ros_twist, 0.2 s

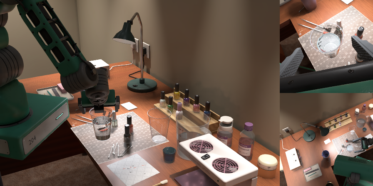R 282 233 154, -29 67 -69, 92 40 0, 110. Camera 766 -790 713, -28 87 -40, 95 30 -1

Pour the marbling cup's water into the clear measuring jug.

twist: {linear: {x: -0.015, y: 0.044, z: -0.064}, angular: {x: 0.00, y: 0.00, z: 0.00}}
gripper: {position: 0.110}
